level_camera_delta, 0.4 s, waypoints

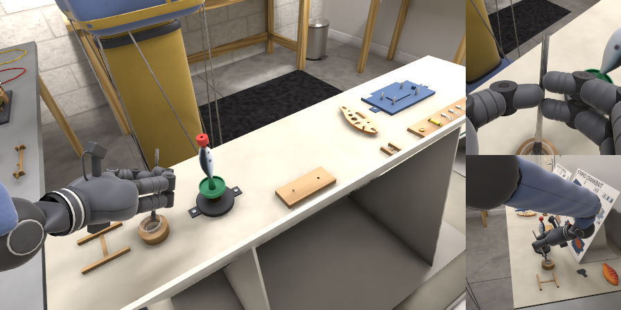R -185 376 373, 31 53 79, 93 0 -37, 0, tips 0 -12 159, 15 9 160, -15 8 160. Base. Camera 484, -6 66 75, 100 10 0

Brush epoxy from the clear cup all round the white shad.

R495525489500500500501t500508496i500493496m500493496 B500500500
